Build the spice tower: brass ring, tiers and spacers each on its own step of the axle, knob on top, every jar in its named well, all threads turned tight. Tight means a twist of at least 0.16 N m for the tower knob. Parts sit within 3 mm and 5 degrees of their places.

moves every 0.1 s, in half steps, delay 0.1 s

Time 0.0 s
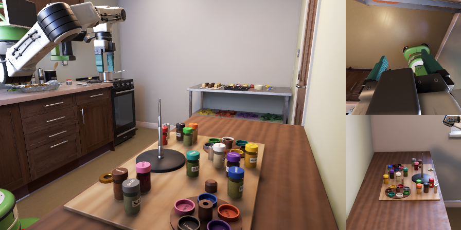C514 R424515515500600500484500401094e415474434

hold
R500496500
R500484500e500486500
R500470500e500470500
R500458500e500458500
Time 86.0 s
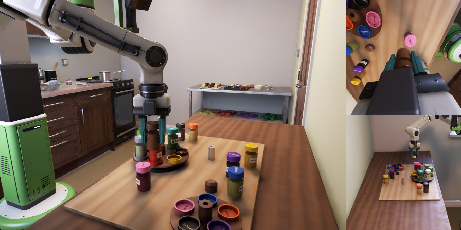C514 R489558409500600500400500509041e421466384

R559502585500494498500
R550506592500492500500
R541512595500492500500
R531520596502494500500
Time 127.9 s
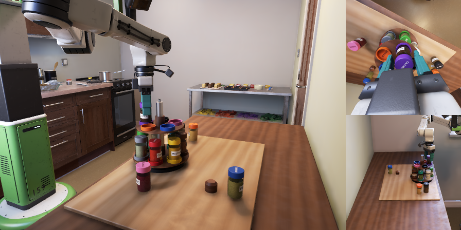C514 R475544455500600500481500598056e432466386

R518430532500494500500
R536460555500488500500
R548490574500484500500
R555518585500484500500e625518551
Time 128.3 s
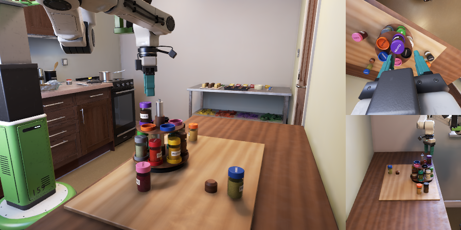C514 R480532463500600500475500597056e447460392

R555532585500484500500
R555542583500484500500
R553548581500484500500
R551552578500484498500
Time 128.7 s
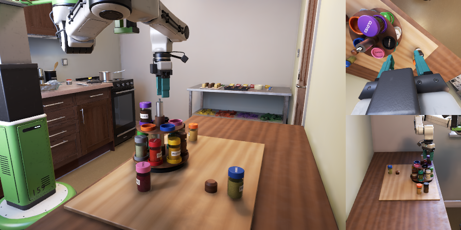C514 R492540481500600500464500593056e471467406

R550556576500484498500
R546564572502486500500
R543570565502486500500
R536576555500488498500
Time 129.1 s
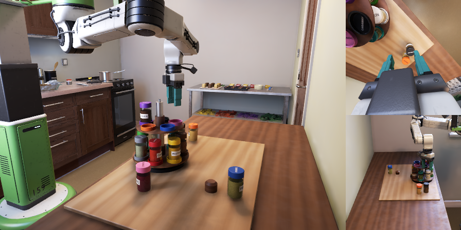C514 R503555499499600500452500588056e486477420

R527576541500492498500
R515560524
R505538509
R500518502
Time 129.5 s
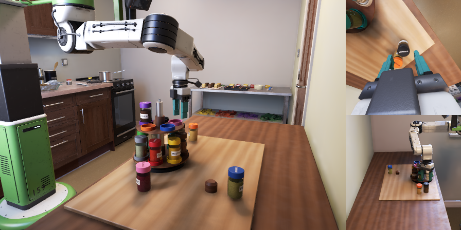C514 R507567505500600500449500586056e491485427

R500506500
hold
hold
R500500500
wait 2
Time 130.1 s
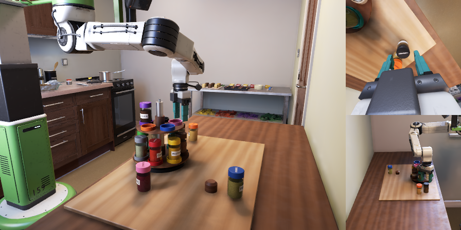C514 R507569505500600500449500586056e491486427

hold
R498510498
R500524496500498500500
R500540496
R500554500500500500500
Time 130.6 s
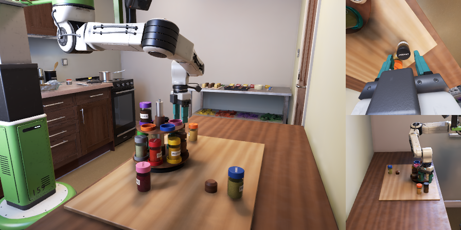C514 R507572504500600500448500586056e491488428

R500562500
R498560500
R500544500
R500530500500500500477
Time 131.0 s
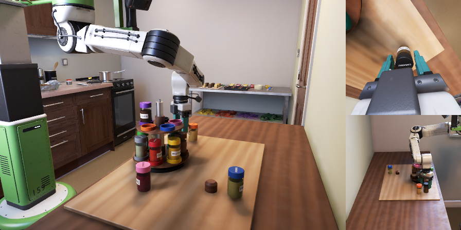C514 R507586504500600500449500586056e491496429

R500516500
R498508500
hold
R500500500
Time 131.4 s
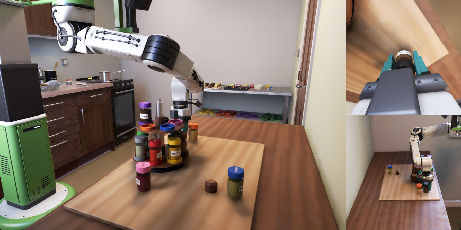C514 R507588504500600500449500586042e491497430

hold
hold
R500486500
R500470500
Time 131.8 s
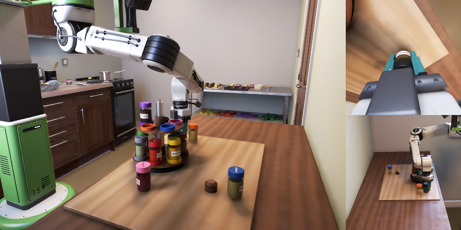C514 R507587504500600500449500586041e491497430

R498442498
R495420491
R490408479500498500500
R484406466500494500500
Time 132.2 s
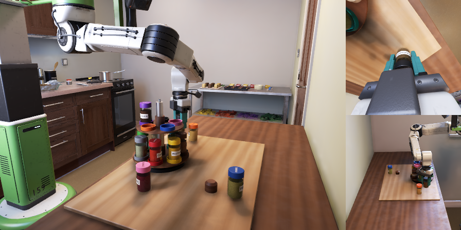C514 R506572502500600500448500586041e489487425

R478410451500494500500
R474416445500494500500
R471424436500492502500
R468430432500490502500e437454438
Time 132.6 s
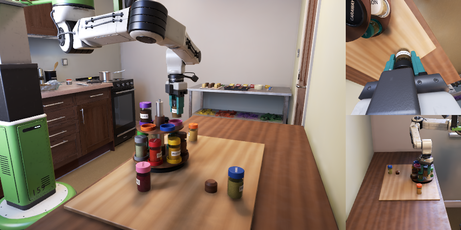C514 R500552488500600500443500582041e480474413

R466436426500490500500e427462437
R465440423498492500500
R463450421500490500500
R463464421500490502500
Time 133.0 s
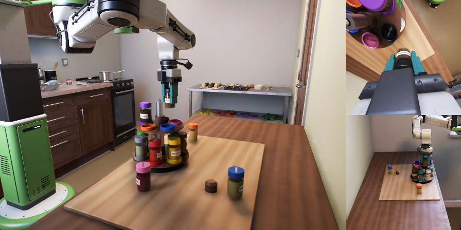C514 R494541474501600500438500578041e462465399

R469492434500492502500
R477520453500494500500
R489530475
R495528489
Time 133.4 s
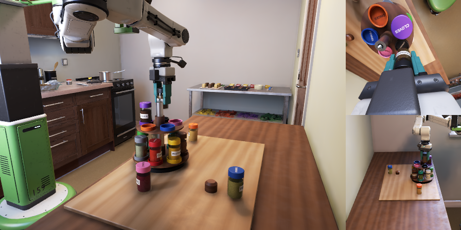C514 R489543463500600501434500575041e450466392

R500518498498500500500
R500508500
hold
hold
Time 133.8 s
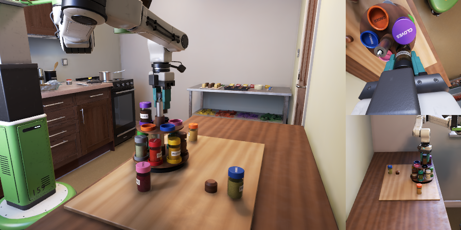C514 R489546463500600500434500576041e451468392

hold
hold
R500498500500500500490
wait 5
R498512500
R498522498
R498528500
R498526500
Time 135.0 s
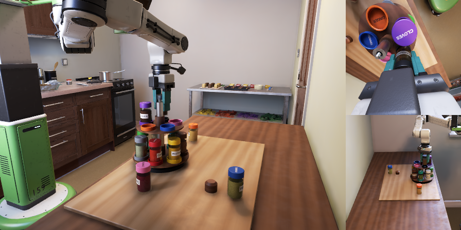C514 R489550463500600500434500576041e451470392

R500520500
R500516500500500500515
hold
hold
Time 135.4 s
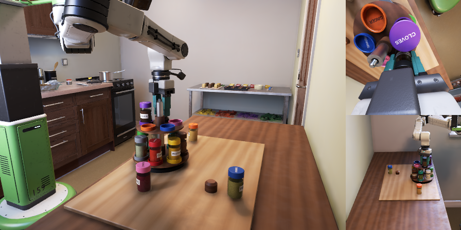C514 R489554463500600500434500575045e452472392

R500500500
hold
hold
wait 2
R500484500
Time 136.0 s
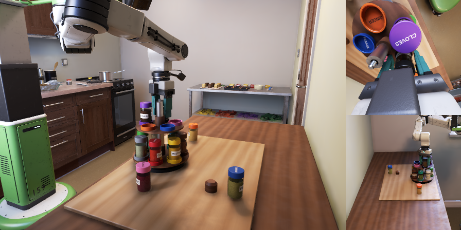C514 R489554463500600500434500575056e452472392

R500464500
R500436502
R503418506500496500500
R518424522500488500500
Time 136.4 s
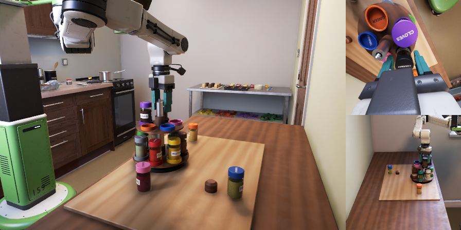C514 R489544463500600500434500575056e450465392

R532444540500480500500
R548476558500472502500
R558506571500466500500
R563532578500462500500
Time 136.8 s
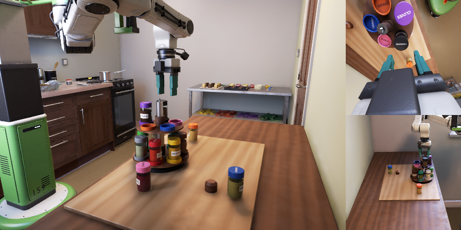C514 R497535472500600500423500563056e464462401

R563544578500462500500
R562552576500464500500
R558558573500464498500
R554564569502466498500
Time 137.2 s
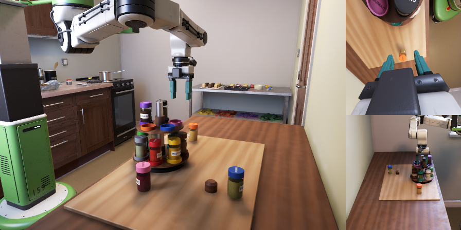C514 R510544489499600500408500540056e482471416

R551572562502468498500
R542580551500474498500
R532582538500482500500
R520564522500490500500
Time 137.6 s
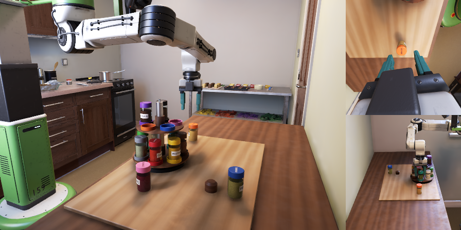C514 R520561502500600500402500519056e491482428

R507542507500496498500
R502520502
R500508500
hold
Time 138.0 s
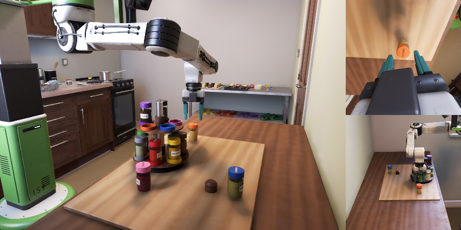C514 R522569503500600500401500516056e492486430

hold
hold
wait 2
R500510498
R500524496
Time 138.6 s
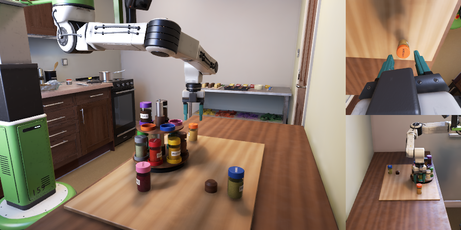C514 R522569503500600500401500516056e492486430

R500542496
R500554498
R500560500
R498560500
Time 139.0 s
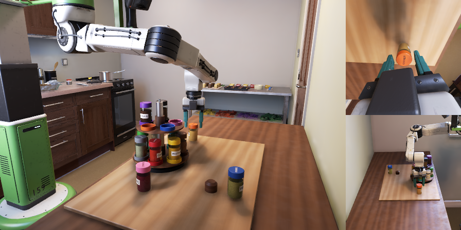C514 R522582503500600500401500516056e492493431

R500546500
R500530500500500500477
R500516500
R498508500
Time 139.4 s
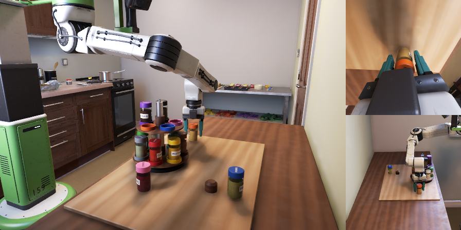C514 R522588503500600500401500516056e492497432

R500502500
hold
hold
hold
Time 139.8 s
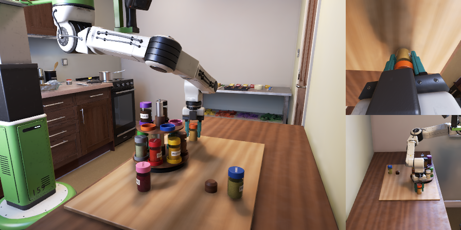C514 R522588503500600500401500516042e492498433

hold
hold
R500486500
R498468498
R497438494
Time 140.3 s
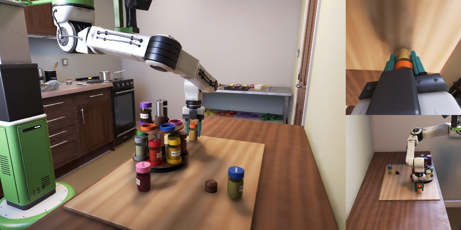C514 R521584502500600500401500516041e492496432

R496416485
R489406471
R483408454e470446446
R479414439
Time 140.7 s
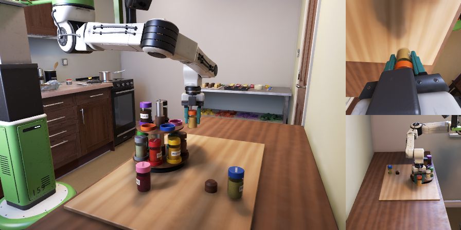C514 R520567496500600500401500516041e488484424

R478420433
R474424429
R470428426
R467432424
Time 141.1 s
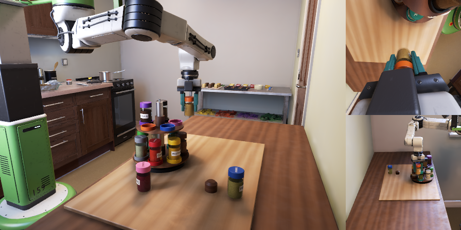C514 R514550481500600500401500516041e477473410

R465434423
R461436423
R459438423
R452440424
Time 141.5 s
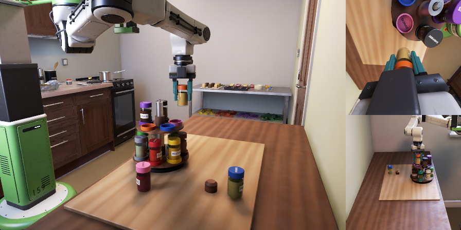C514 R506537465500600500401500516041e460464398

R446444425
R440450429
R434458430
R425472435
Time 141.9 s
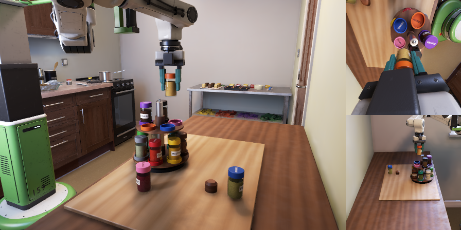C514 R493526449500600500401500516041e437458389

R424492443
R435526456
R449558470
R472580485
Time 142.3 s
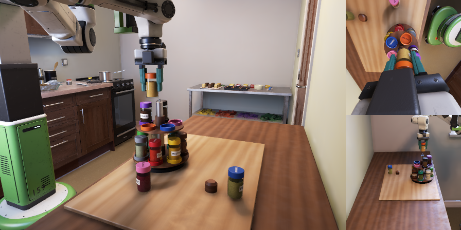C514 R480531439500600500401500516041e418461385

R489586495
R498566500
R500540500
R500518500
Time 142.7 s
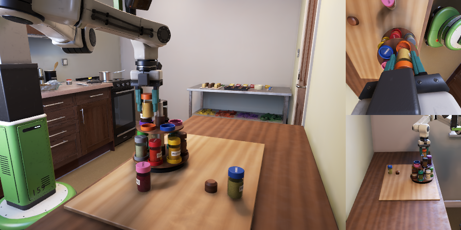C514 R478545438500600500401500516041e419469383

R500508500
hold
hold
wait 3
R500510500
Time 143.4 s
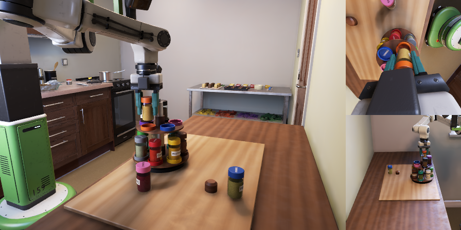C514 R478546438500600500401500516041e419470383

R500522500
R500526500
R500524500
R498520500
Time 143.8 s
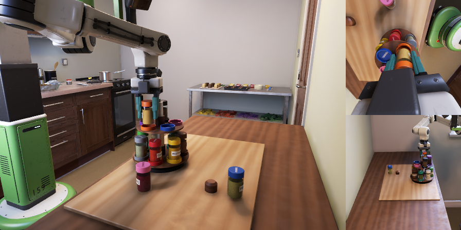C514 R478551438500600500401500516041e420473383

R500516500500498500514
R500508500
R500502500500500500500
hold
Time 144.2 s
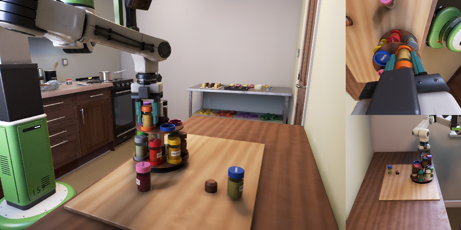C514 R478553438500600500401500515047e420475383

hold
hold
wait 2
R500484500
R500464500
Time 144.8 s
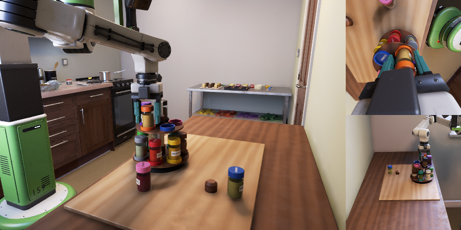C514 R478553438500600500401500515055e420474383

R498434498
R499414494500498500500
R499422478500490500500e467462504
R499448456500482500500
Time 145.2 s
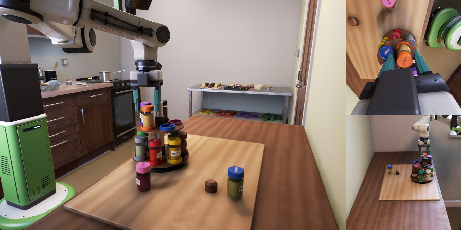C514 R478539437500600500401500514055e416465384

R500488432500472500500
R500524415500466500500
R498552409500464500500
R498564411500464500500
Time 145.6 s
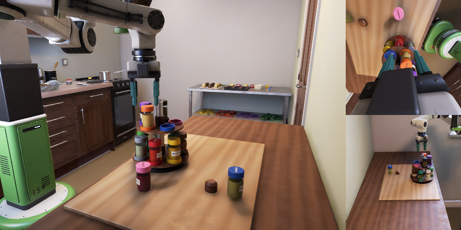C514 R478538422500600500400500493055e405469383

R499576419498466500500
R498584427498470500500
R499590441498476500500
R499588458500484500500
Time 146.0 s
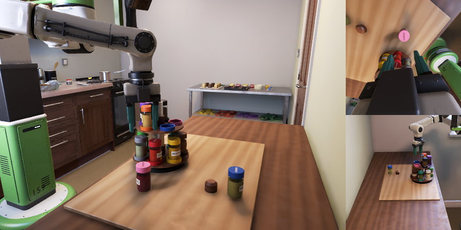C514 R478555405500600500405500470055e400480383

R501568478500490500500
R501542490
R500520498
R500508500
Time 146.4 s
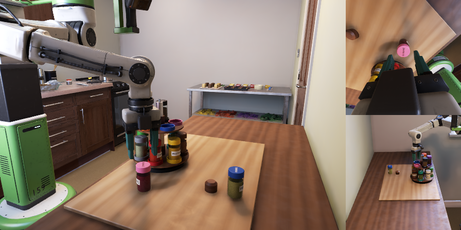C514 R478568401499600501407500464055e401486383

hold
hold
hold
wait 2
R500510500
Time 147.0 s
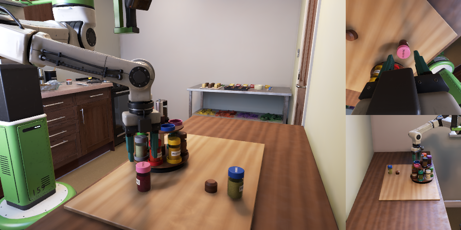C514 R478569401500600500407500464055e401486383

R502524502
R502542502
R500554500
R498560500
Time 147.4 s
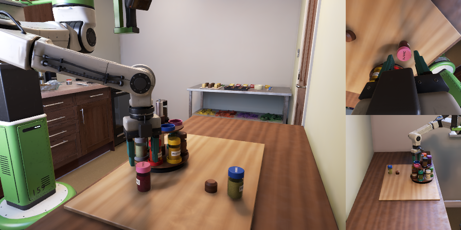C514 R478575401499600500407500464055e402491383

R500558500
R500546500e502532504
R500530500498500498478e498524504
R500516500
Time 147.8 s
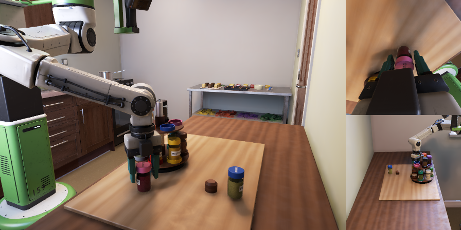C514 R478587401500600500407500464055e403498384

R500508500500500500500
hold
hold
hold
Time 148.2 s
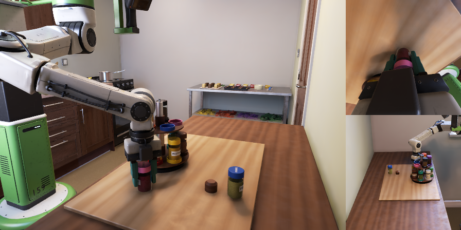C514 R478588401500600500407500464041e403499384

R500486500
R500470500
R500442500500500500490
R506420503500498500500
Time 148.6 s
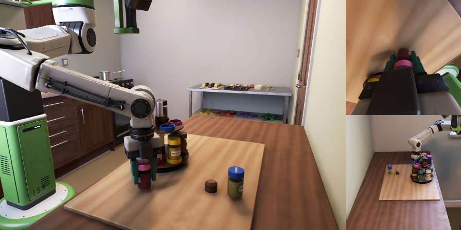C514 R478584401500600500407500464041e403494383

R519408510500492500500
R532408522500486500500e529452495
R544414533500482500500e541458495
R553422544500478500500
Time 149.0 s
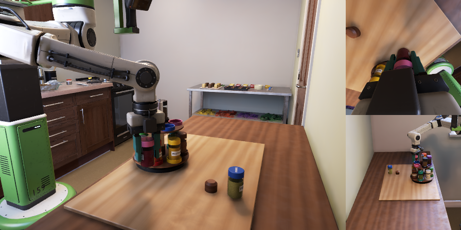C514 R483565404500600500409500458041e408484382

R554430555500474500500
R551436564500472500500
R544444574500470500500
R537448581500468500500
